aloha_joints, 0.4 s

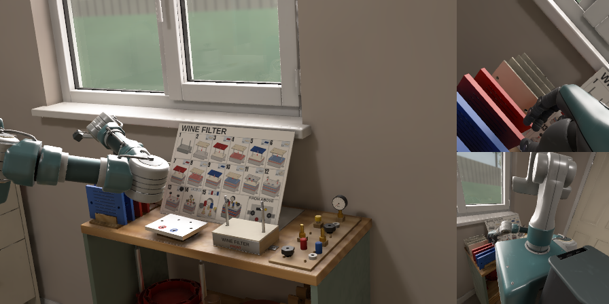R joints 71 25 -75 115 40 -74 49, 503 107 156, 16 5 -99, 78 61 16, 16, tips 15 31 124, 23 63 126, 6 63 125, -10 40 66, -21 39 60. Torso joints 623. Base. Camera -225 -1524 701, 54 80 -27, 82 -57 -7
[1.247, 0.428, -1.318, 2.013, 0.706, -1.298, 0.855, 0.17, 0.015, 0.031, 0.124, 0.023, 0.063, 0.126, 0.006, 0.063, 0.125, -0.010, 0.040, 0.066, -0.021, 0.039, 0.060, 0.623, 0.000, 0.000, 0.000]

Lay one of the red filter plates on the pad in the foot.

[1.102, 0.303, -1.237, 1.955, 0.594, -1.315, 1.204, 0.17, 0.015, 0.031, 0.124, 0.023, 0.063, 0.126, 0.006, 0.063, 0.125, -0.010, 0.040, 0.066, -0.021, 0.039, 0.060, 0.623, 0.000, 0.000, 0.000]
